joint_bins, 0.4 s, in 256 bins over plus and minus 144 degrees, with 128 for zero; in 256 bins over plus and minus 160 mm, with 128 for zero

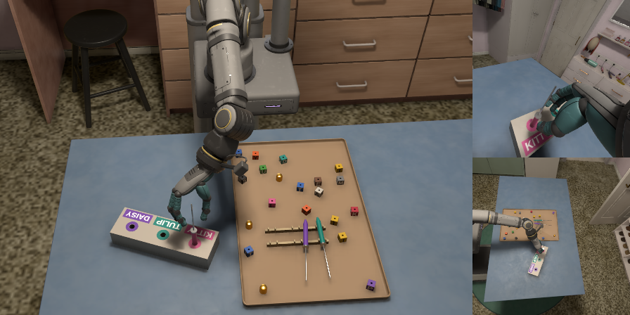R joints 13 40 15 75 123 -51 -64, 641 -117 952, 34 5 -94, 17 -99 0, 29, tips 13 18 105, 20 60 106, 5 61 106. Torso joints 515. Base. Camera 1356 -87 1852, -70 6 -71, 8 100 0

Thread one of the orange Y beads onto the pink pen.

129 126 128 130 128 128 128 94 128 128 128 128 128 128 128 128 128 128 128 128 128
